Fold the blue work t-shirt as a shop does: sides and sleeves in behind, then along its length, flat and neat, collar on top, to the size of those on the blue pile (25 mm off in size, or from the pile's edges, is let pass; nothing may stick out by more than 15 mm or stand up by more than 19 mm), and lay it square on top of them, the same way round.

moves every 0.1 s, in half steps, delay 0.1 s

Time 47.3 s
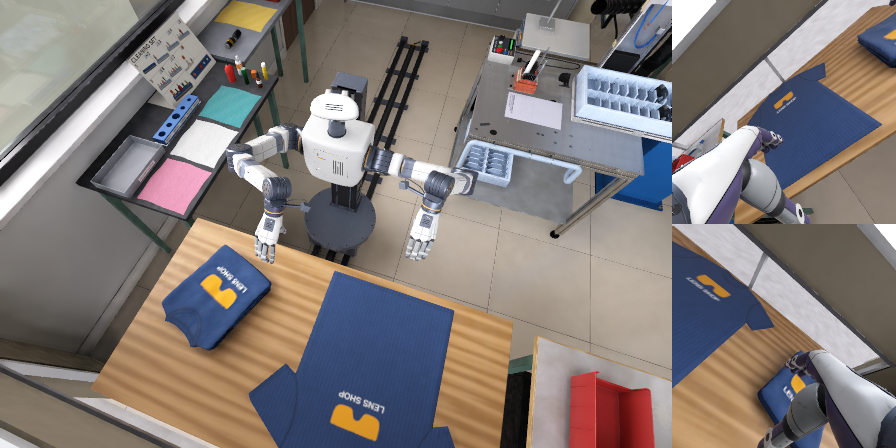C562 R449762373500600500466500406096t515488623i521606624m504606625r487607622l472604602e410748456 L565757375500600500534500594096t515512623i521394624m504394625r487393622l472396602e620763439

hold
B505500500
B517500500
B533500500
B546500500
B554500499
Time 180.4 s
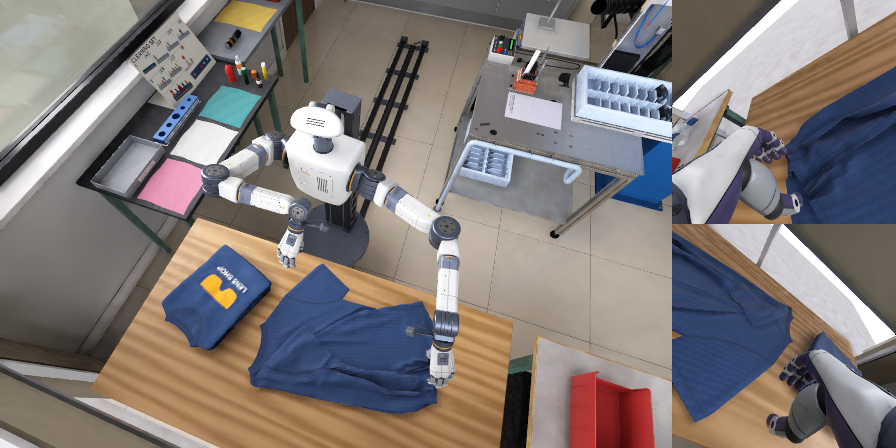C562 R462800377500600500459500409050t515515624i521579625m504579625r488580622l472582610e394745427 L578805280500600500500500600057t515489624i521417625m504417625r488416622l472415609e594764384

L442500477500508500500 B500500519
L444500479500508500500 B500500518
L448500480500508500500 B500500517
L454500481500506500500 B500500516
L459500482500506500500 B500500514
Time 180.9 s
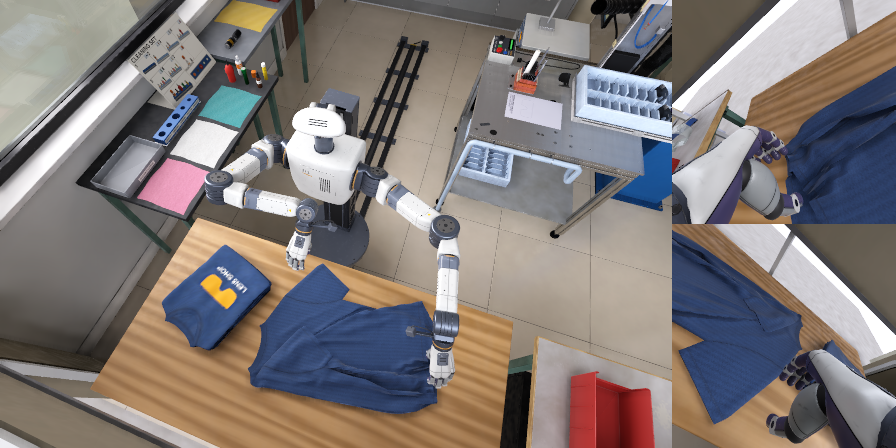C562 R471800375500600500466500406050t515515624i521579625m504579625r488580622l472582610e399745419 L578805280500600500500500600057t515489624i521417625m504417625r488416622l472415609e594762385

L461498484 B500500512
L466500487498504500500 B500500511
L470500489498504500500 B500500510
L476500492500504500500 B500500508
L481500493e486488488 B500500506
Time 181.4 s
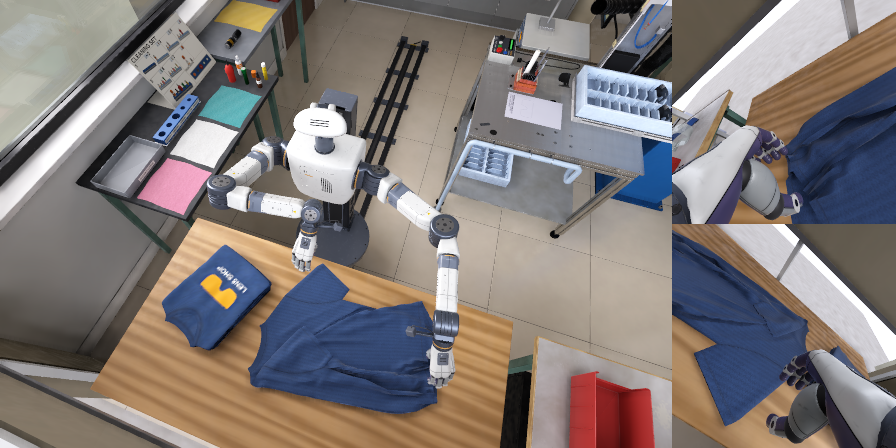C562 R475800374500600500470500405050t515515624i521579625m504579625r488580622l472582610e401745416 L578805280500600500500500600057t515489624i521417625m504417625r488416622l472415609e593762385

L485500494500502500500e491492493 B500500505
L491498495 B500500503
L496502499
hold
hold
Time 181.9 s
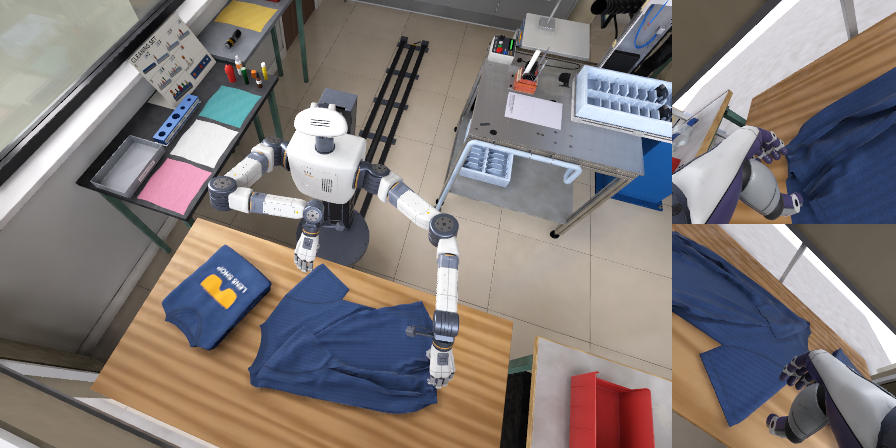C562 R477800374500600500472500404050t515515624i521579625m504579625r488580622l472582610e402745415 L578805280500600500500500600057t515489624i521417625m504417625r488416622l472415609e593761385

hold
R500502498 L503500506
R497504496500502500500t500499500i500501500m500501500r500501500l500501500 L504502514500498500500
R495506495500506500500 L510504527500496500500
R491508493500508500500t500498500i500502500m500502500r500502500l500502500 L514506538500494500500
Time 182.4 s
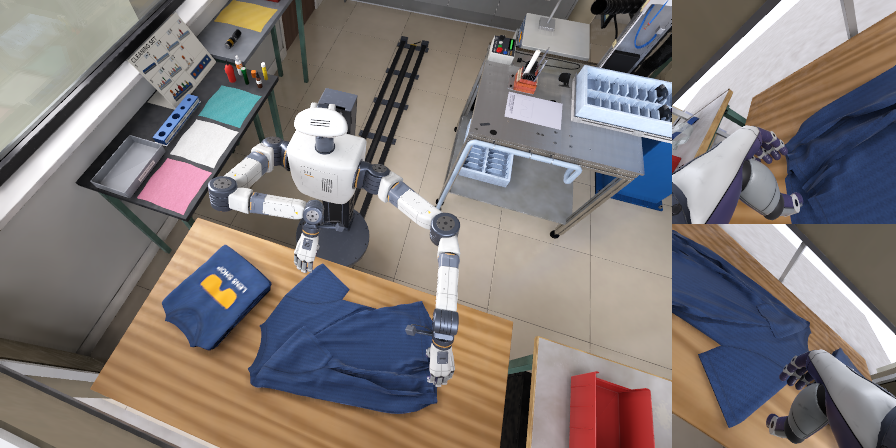C562 R476800373500600500471500404050t515514624i521579625m504580625r488580622l472582610e402745415 L578805281500600500499500600057t515489624i521417625m504417625r488416622l472415609e594761386

R491510491500508500500m500501500 L518508548500492500500
R488512490500508500500t500498500i500502500m500502500r500502500 L518508552500490500500t500501500i500499500m500499500l500499500
R488512488500510500500m500501500 L521508553500490500500
R488512488500510500500t500498500i500502500m500502500l500501500 L521508553500492500500
R490512489500510500500r500501500 L521510553502492502500
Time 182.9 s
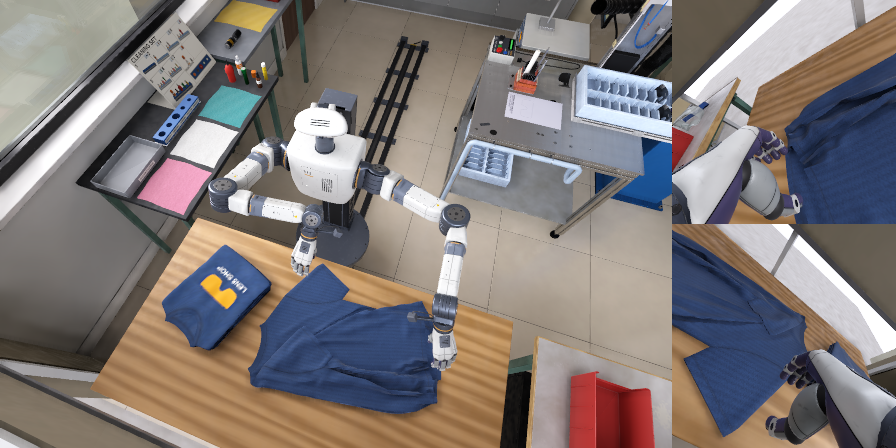C562 R473803371500600500463500407055t515512624i521582625m504582625r488583622l472584610e402747414 L583807294500600499491501600058t515489624i521417625m504416625r488416622l472414609e605763396

R490512489500508500500t500498500i500502500r500502500l500502500 L519508554502492502500t500501500r500499500
R488512490500508500500m500501500 L519508554502492500500
R488512488500510500500t500498500i500502500m500502500r500502500l500502500 L519508554500492500500
R488512488500510500500 L521508553500490500500
R488512490500510502500 L521508553502490500500i500499500
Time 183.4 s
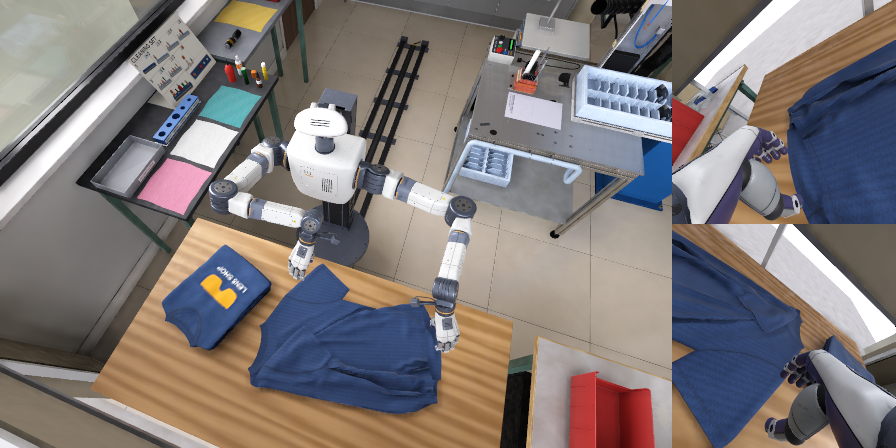C562 R471806368500600500456500410060t515510624i521584625m504584625r487585622l472587610e402748414 L588809308500600499484501599059t515490624i521417625m504416625r488415622l472414609e614768408

R488510490500508502500t500499500r500501500 L518508550502492500500
R491510491500508500500i500501500m500501500 L515508544500494500500
R493508493 L513506532500496500500
R495504495498504500500 L509504521
Rl500501500 L504502510502498502500
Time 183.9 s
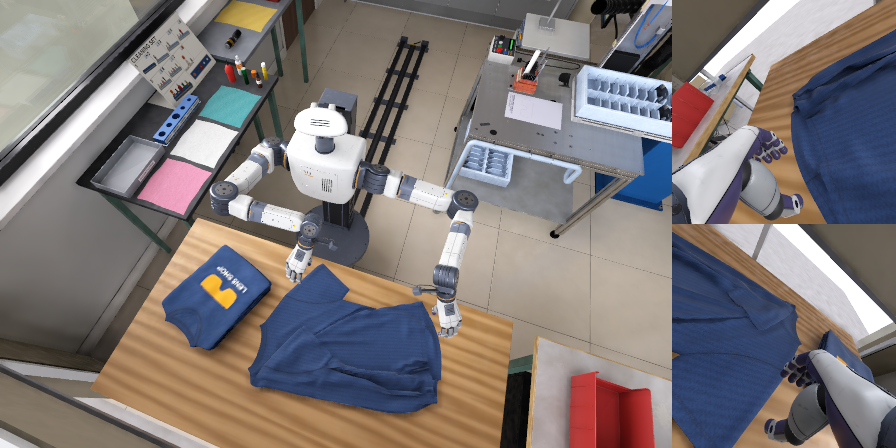C562 R468808366500600500450500413062t515509624i521585625m504585625r487586622l472588610e402750413 L592811318500600499478501598059t515490624i521416625m504416625r488415622l472414609e619774418

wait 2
Rl500501500
hold
R502504500l500502499 L500502500
R502508498 L498506498
R501516496502504500500t500499500 L493512495
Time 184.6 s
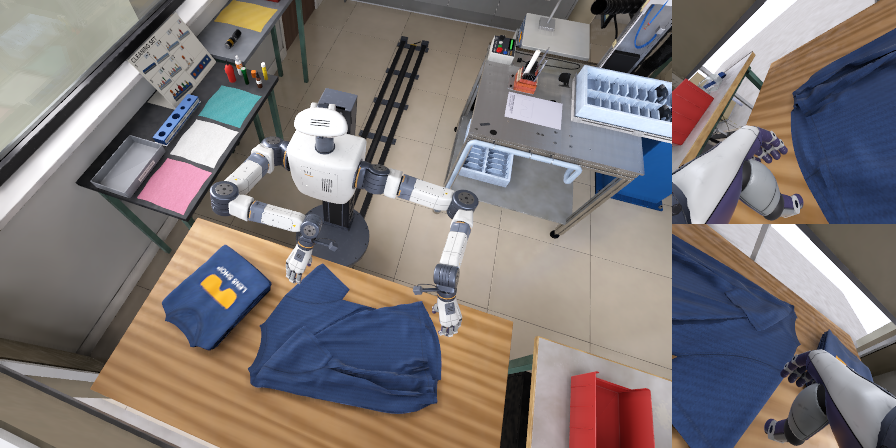C562 R468809366500600500450500414062t515509624i521585625m504586625r487586622l472589609e402750413 L592811319500600500477500597059t515490624i521416625m504416625r488415622l472414609e620774419

R503526491500506500500 L489520492
R504532489500506500500r500501500 L486526490
R506536489500506500500e515514490 L486528490
R504534489500508500500i500501500m500501500e513510492 L489528492
R503532493500508500500 L491526493
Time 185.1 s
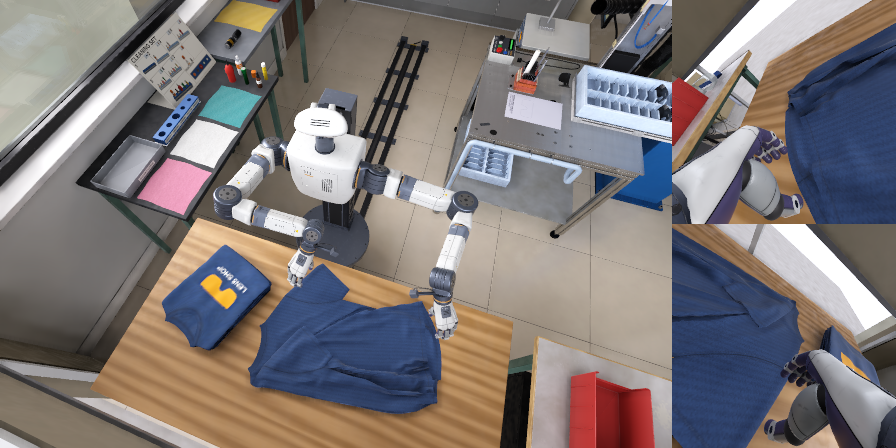C562 R469815364500600500446500416063t515508624i521585625m504586625r487586622l473587610e404754411 L589816317500600500477500597059t515490624i521416625m504416625r488415622l472414609e619774417

R501530496500508500500 L493524495
R501526496500506500500 L495524497
R500524498500504500500 L498524500
R500524500 L500522500
R500522500 L500520500
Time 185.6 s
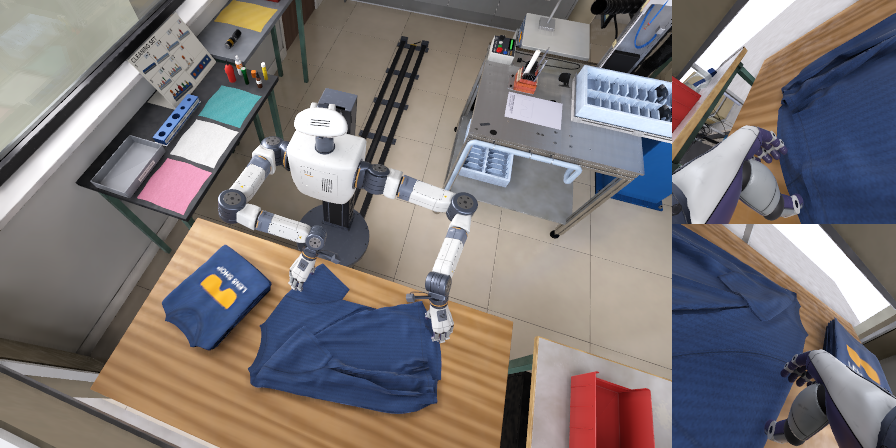C562 R469822362500600500441500419064t515508624i521586625m504586625r487587622l473587610e407757409 L588823316500600500477500597059t515490624i521416625m504416625r488415622l472414609e618774416

R500520500 L500520500
R500516500 L500516500
R500510500 L500510500
L500506500m500499500
R500504500
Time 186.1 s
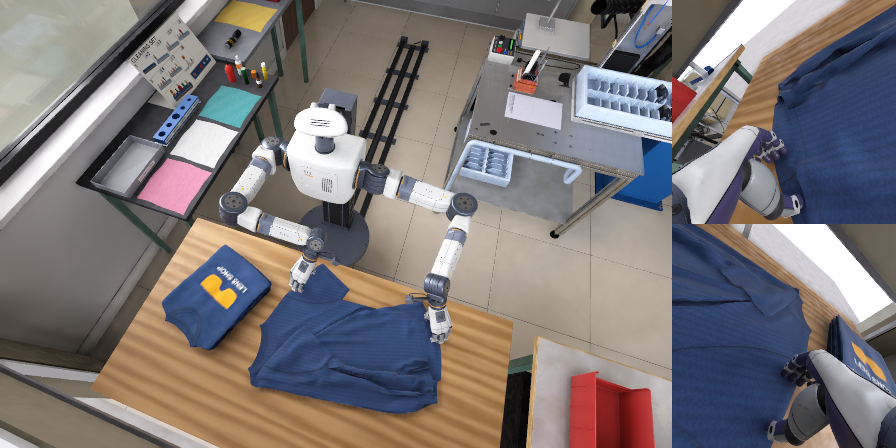C562 R469827362500600500441500419064t515508624i521586625m504586625r487587622l473587610e407760408 L588827316500600500477500597059t515490624i521416625m504416625r488415622l472414609e618774416

hold
Rt501499500i499500500
Rm501500501
Rt500502500i500499500r500496500l500498499 Lt500499500r500504500l500504500
Rt500507500i500497500m500499500r500494500l500496499 Lt501493500i500503500m500501500r500506500l500506500
R502504500t500511500i500494500m500497500 Lt501488499i500506500m500503500
Rt501511500i500494500r500497500l499498500 Lt501485499i500508500m500504500
Rt501510499i500494500m500496500r500497500l499497500 Lt501486498i500509499m500506499r500504500l500503500
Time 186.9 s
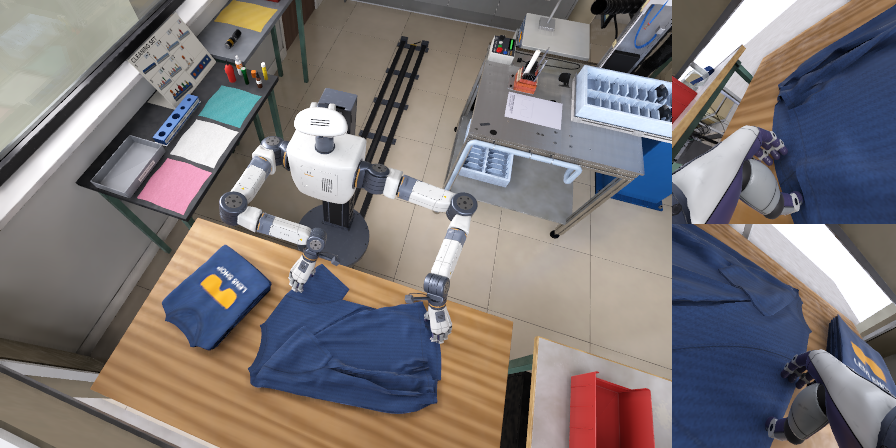C562 R469827362500600500441500419055t515514624i521583625m504585625r487581622l473583609e407760408 L588827316500600500477500597049t515482624i521419625m504418625r488421622l472419609e618774416

Rt500508499i500494500m500495500r500496500l500496500 Lt500493499i500507499m500506500r500506500l500505500
Rt500504500m500495500r500495500l500495500 Lm500505500l500505500
Ri500496500m500496500r500495500l500496500 Lt499503500i500501500m500502500r500502500l500502500
Rt500499500m500497500r500496500l500496500 Lt499508502i500498501m500499501r500498500l500498500
Rt500499500m500497500r500496500l500496500 Lt499511502i500496501m500498501r500495500l500495500
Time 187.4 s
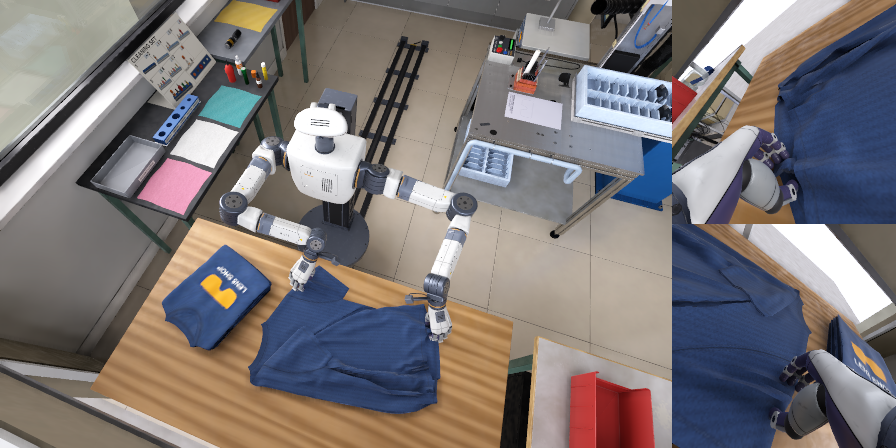C562 R470827362500600500441500419041t515522624i521578625m504579625r487575622l472578609e407760408 L588827316500600500477500597034t516474623i521426625m504424624r488426622l472424609e618774416

Ri500498500 Lm500498501
Rt500498500 Lt500506500i500496500m500498500
Rr500499500l500499500 Lt500505500m500498500
hold
Rt500499501i500499500 Lt501499500r500504500l500504500
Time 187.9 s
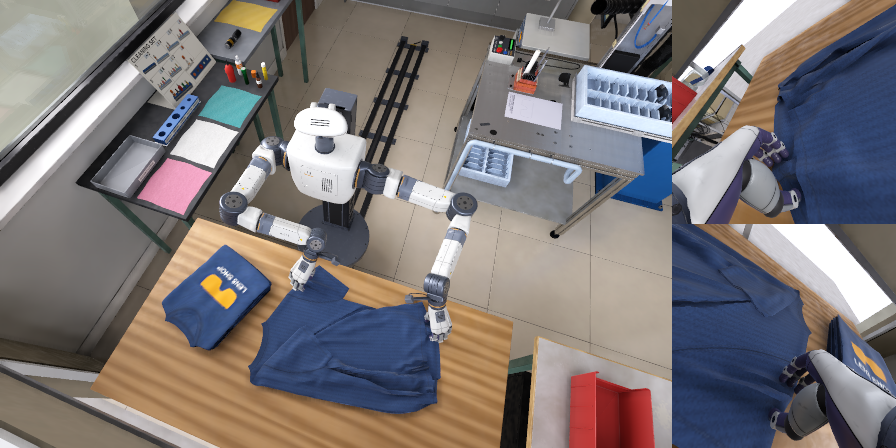C562 R469827362500600500441500419041t515521624i521576625m504577625r488571622l472573609e407760408 L588827316500600500477500597048t514485624i521422625m504422625r488422622l472420609e618774416

Rt500498501r500501500l500501500 Lt501492499i500503500m500501500r500506500l500506500
Rt500497500i500501500r500505500l500504500 Lt501485498i500507500m500503500
Rt500495500m500500501r500506500l500506500 Lt501481497i500509499m500504500
Rr500505500l500505500 Lt501487498i500508499m500505500r500502500l500502500
Rt500496500i500501500 Lt500496500m500504500r500504500l500504500
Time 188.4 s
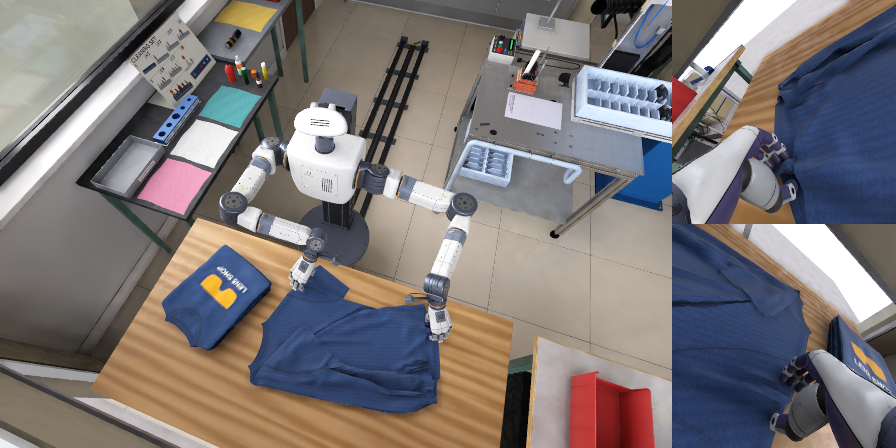C562 R469827362500600500441500419044t515518624i521577625m504577625r487576622l472578609e407760408 L588827316500600500477500597027t516469622i521429625m504425625r488427622l472425609e618774416

Rt500500501i501500500r500497500l500497500 Lt500501501i500502500m500503500r500505500l500504500
Rt500506500i500497500m500498500r500494500l500494500 Lt500505501i500499500m500501500r500502500l500502500
Rt500513498i500494499m500497499 Lt499509502i500497501m500499501r500497500l500497500
Rt501517497i499492499m500495499 Lt499511502i500495501m500498501r500494500l500495500
Rt501510498r500498500l500498500 Lt499509501m500498501
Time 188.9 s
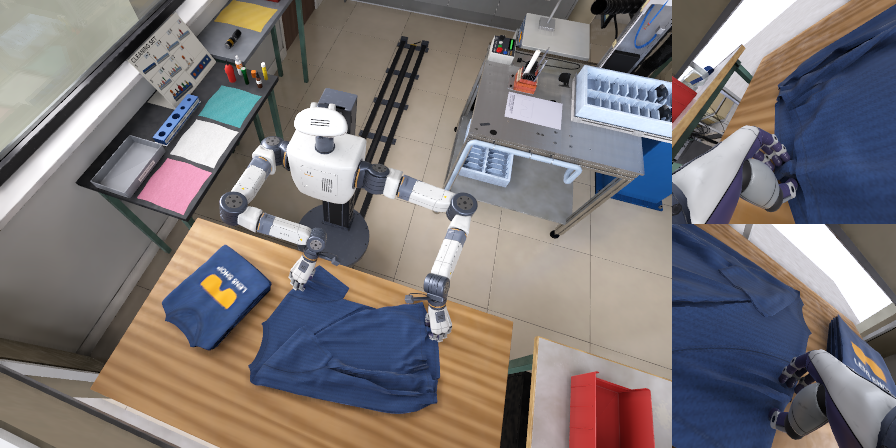C562 R470827362500600500441500419035t515525623i521573625m504575625r487572622l472574609e408760408 L588827316500600500477500597029t515473624i521430625m504428625r488429622l472427609e618774416

Rt500502500i500497500m500497500r500497500l500497500 Lt500507501i500496501m500497501
Rt499498501m500498500r500496500l500496500 Lt500506500
Rt499496501 Li501497500
Rr500498500l500498500 Lt501498500i501500500m500499500r500506500l501505500
Rt500496501i500500501m500500501r500501500l500501500 Lt501497500i500501500m499500500r500505500
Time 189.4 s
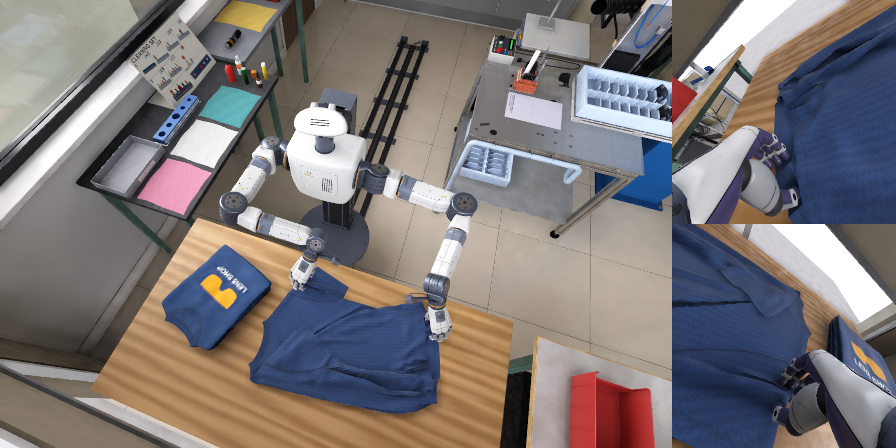C562 R469827362500600500441500419027t515529623i521570625m504572624r488567622l472570609e407760408 L588827316500600500477500597040t515482624i521426625m504427625r488426622l472425609e618774416

Rt500494501i500502501r500504500l500504500 Lt501491499i500505500m500502500r500506500l500505500
Rt500493501m500501500r500506500l500506500 Lt501486497i499508499m500504499
Ri500503500m500501500 Lt501485497i500509498m500505499l500502500
Rt500496501 Lt500492499i500506499r500503500l500503500
Rt500499500i501500500r500496500l500496500 Lt500499500i500502500m500502500l500503500
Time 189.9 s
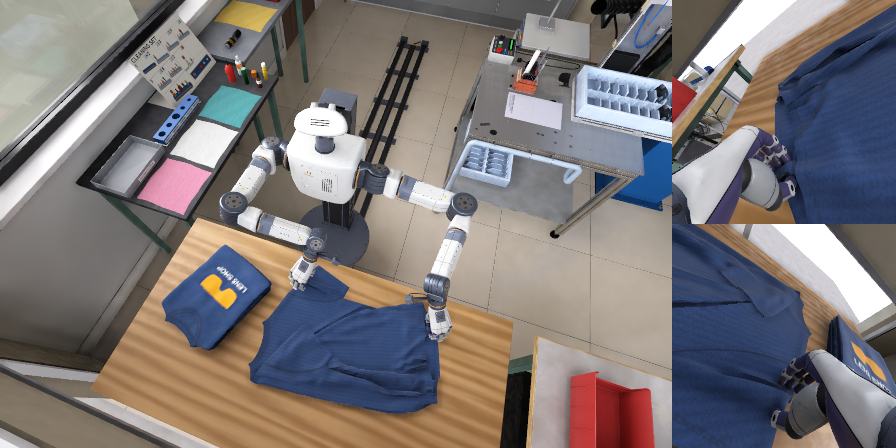C562 R470827362500600500441500419034t515522624i521571625m504572625r487573622l472575609e407760408 L588827316500600500477500597018t516466622i521435624m504431624r488433622l472431609e618774416

Rt500505500i500497500m500499500r500493500l500493500 Lt500503501m500501501r500504500l500504500
Rt501511498i500494499m500498500 Lt500504501m500501501
Rt501516496i499492498m500496499 Lt499504501
Rt501514496i500492498m500496499r500498500l500498500 Ll500501500
Rt500509498i500493499m500496500 Lt500502501i500499501r499499500l500499500
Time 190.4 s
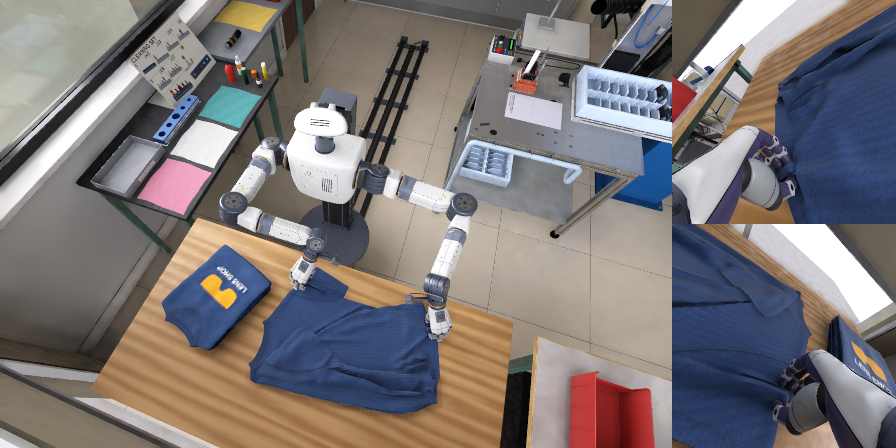C562 R470827362500600500441500419018t516534622i521565624m504570624r488566622l472568609e407760408 L588827316500600500477500597020t515469623i521436624m504433625r488437622l472435609e618774416

Rt500505499m500497500r500498500l500498500 Lt500503501i500497501m500499501l500498500
Rt500504500i500496500m500497500r500498500l500497500 Lt500496499i500501500m500501500r500501500l500501500
Ri500496500m500497500r500497500l500497500 Lt501489497i500504499m500503499
Rt500501500m500497500r500497500l500497500 Lt501486496i500506498m500504499
Rt500502500i500496499m500497500r500497500l500497500
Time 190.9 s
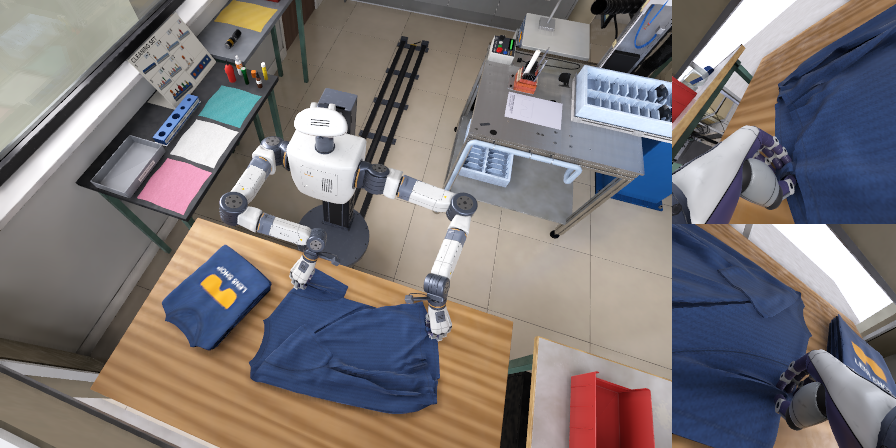C562 R469827362500600500441500419007t516541621i521560624m504566624r488563622l472565609e407760408 L588827316500600500477500597013t516464622i521437624m504435624r488438622l472436609e618774416

Rm500497500r500497500l500497500 Lt500493498i500504499m500503500r500501500l500501500
Rt500504499i500496499m500497500 Lt500496499i500503500
Rt500506498i499495499m500497499r500498500l500498500 Li500503500r500502500l500502500
Rt500507498i499494499m500497499r500498500 Lt500496499i500504499m500502500r500502500
Lr500502500l500502500
Rt500507498i500494498m500497500l500499500 Lm500502500r500502500
Ri500493498m500497500r500498500l500498500 Lt500495499i500504499l500502500
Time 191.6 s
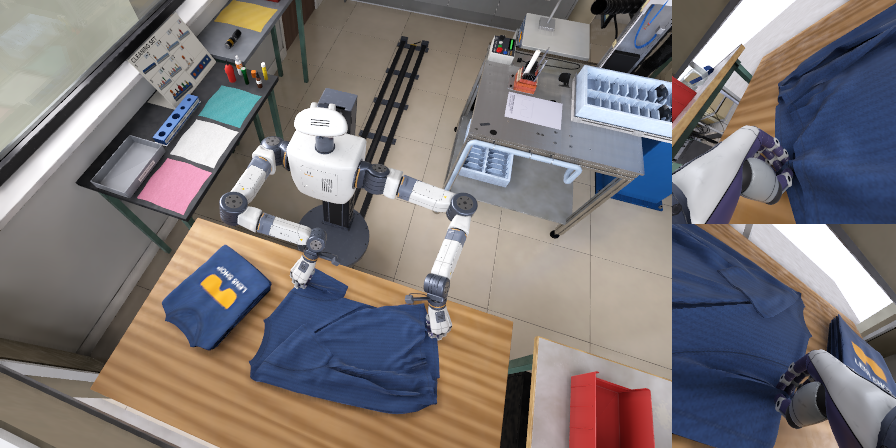C562 R470827362500600500441500419003t516542622i520558624m504561624r488558622l472560609e407760408 L588827316500600500477500597001t516456620i521441624m504440624r488441622l472439609e618774416

Lm500502500
Rt500508497m500497499l500498500 Li500505499r500501500
Ri500493498m500497499r500499500 Lt500494498i499506499m500502500r500502500l501501500
Lm500502500l501501500
Rr500499500 Li500507498m500503499r500502500l500502500
Rt500509497i500493497m500497499 Lt501493497i500507498
Rl500499500 Lt501492497
Ri499492498 Lr500501500
hold
Rr500499500 Lm501503499l500501500
